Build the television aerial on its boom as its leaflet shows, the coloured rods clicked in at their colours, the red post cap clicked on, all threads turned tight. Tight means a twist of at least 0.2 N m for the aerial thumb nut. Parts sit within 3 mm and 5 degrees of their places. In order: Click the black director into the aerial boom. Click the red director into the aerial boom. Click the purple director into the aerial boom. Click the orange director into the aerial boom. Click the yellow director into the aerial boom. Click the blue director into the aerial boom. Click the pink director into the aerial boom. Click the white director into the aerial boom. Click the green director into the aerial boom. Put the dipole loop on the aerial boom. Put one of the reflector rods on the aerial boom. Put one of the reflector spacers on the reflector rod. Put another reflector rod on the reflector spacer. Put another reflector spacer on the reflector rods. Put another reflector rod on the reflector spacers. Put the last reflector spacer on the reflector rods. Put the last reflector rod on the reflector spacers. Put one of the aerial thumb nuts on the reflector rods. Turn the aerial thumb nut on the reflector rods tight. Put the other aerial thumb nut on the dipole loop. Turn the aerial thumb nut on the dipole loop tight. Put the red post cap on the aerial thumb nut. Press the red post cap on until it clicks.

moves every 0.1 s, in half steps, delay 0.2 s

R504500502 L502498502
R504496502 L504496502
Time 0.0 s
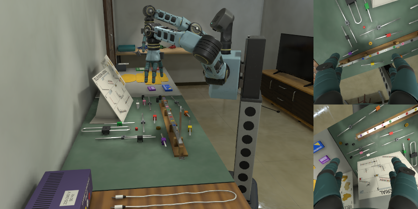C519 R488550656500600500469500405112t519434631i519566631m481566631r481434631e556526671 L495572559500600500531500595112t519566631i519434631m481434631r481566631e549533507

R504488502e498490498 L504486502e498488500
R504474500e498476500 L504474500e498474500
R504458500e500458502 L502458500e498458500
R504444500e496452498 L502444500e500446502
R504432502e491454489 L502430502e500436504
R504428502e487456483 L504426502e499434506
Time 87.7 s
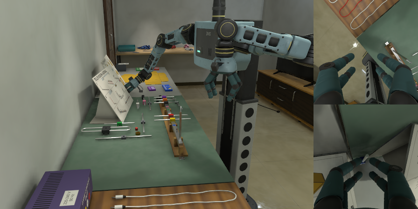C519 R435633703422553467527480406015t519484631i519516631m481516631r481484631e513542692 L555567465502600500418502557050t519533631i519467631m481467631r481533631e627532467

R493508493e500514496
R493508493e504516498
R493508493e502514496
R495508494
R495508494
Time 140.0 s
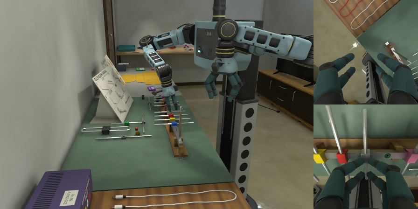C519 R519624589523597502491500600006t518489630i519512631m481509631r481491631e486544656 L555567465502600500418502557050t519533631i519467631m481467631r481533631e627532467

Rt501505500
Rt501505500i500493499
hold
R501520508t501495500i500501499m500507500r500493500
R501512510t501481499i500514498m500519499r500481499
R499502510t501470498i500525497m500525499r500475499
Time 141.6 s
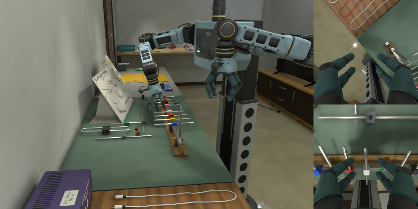C519 R499620586525597503491499600051t519467631i519533631m481532631r481467631e484540656 L555567465502600500418502557050t519533631i519467631m481467631r481533631e627532467

R364528474500500500500
R370532475
R389538478
R415544485498502502500
R449544492
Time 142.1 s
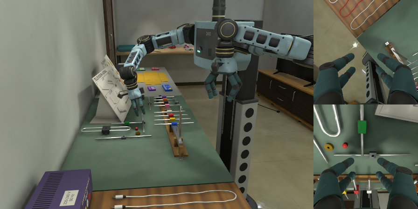C519 R472625581526596503491499600050t519467631i519533631m481532631r481467631e482543645 L555567465502600500418502557050t519533631i519467631m481467631r481533631e628532467

R474538498
hold
hold
hold
hold
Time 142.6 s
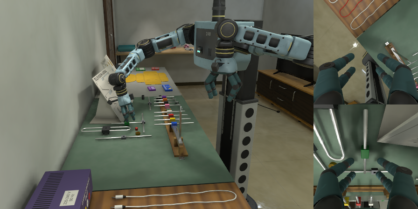C519 R461632579526596503492500600050t519467631i519533631m481532631r481467631e483547637 L555567465502600500418502557050t519533631i519467631m481467631r481533631e628532467

hold
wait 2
R500510500500502502500t500512500i500488500m500488500r500512500
R498522498500504502500
R498530498500506504500t500512500i500488500m500488500r500512500
R498530500t500512500i500488500m500488500r500512500
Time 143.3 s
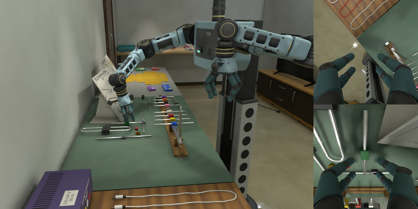C519 R460633579526597502492500600046t519469631i519531631m481531631r481469631e483548637 L555567465502600500418502557050t519533631i519467631m481467631r481533631e628532467

R498520500t500503499i500495499m500495499r500505499
Rt500508497i500487496m500487496r500513496
R500504502t500502499i500497499m500497499r500503499
Rt500509498i500489497m500490497r500510497
Rt500514495i500481492m500485493r500515493
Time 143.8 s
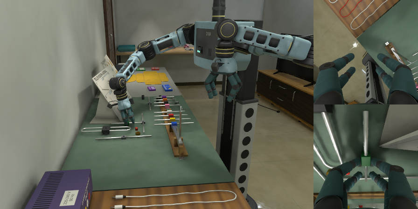C519 R460638578524597502495499600017t519484630i519517631m481515630r481485630e484550635 L555567465502600500418502557050t519533631i519467631m481467631r481533631e628532467

Rt500516494i500477490m500482491r500518491
Ri500477489
Ri500476489
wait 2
R502490502
R502478502
R508454503
